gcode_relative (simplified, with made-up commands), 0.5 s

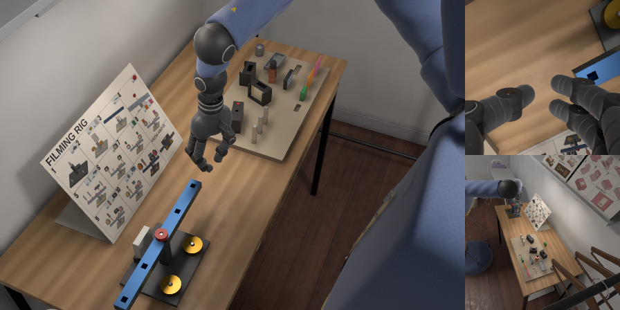R 635 -71 168, -1 4 -100, 26 96 4, 16, tips 0 -20 177, 15 18 178, -15 19 178. Base. Camera 21 590 1156, 43 -52 -73, -77 -64 0

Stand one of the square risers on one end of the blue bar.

G91 G1 X22.9 Y-111.9 Z-9.1 A1.1 B0.6 C-1.9 S16.1
